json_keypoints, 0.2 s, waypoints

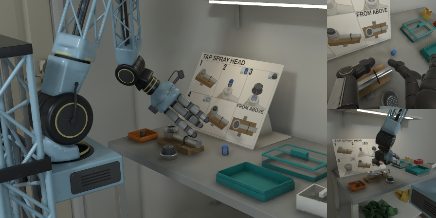R 568 109 103, 64 -36 -68, -43 -90 8, 34, tips 0 -30 176, 30 124 157, 0 28 178, -30 125 157. Camera -428 -1311 628, 51 82 -27, 84 -54 -5
{"arm": {"points": [491.1, 152.6, 184.6, 579.4, 133.4, 101.2, 556.4, 84.9, 105.4], "thumb": [0.0, -29.5, 175.8], "index": [30.3, 124.1, 157.0], "middle": [0.0, 27.6, 178.1], "ring": [-30.3, 125.0, 156.5]}}

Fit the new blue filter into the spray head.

{"arm": {"points": [520.6, 75.7, 165.2, 609.0, 54.2, 82.4, 584.2, 6.4, 86.0], "thumb": [0.0, -29.5, 175.6], "index": [30.3, 124.0, 157.7], "middle": [0.0, 28.2, 178.1], "ring": [-30.3, 125.7, 156.3]}}
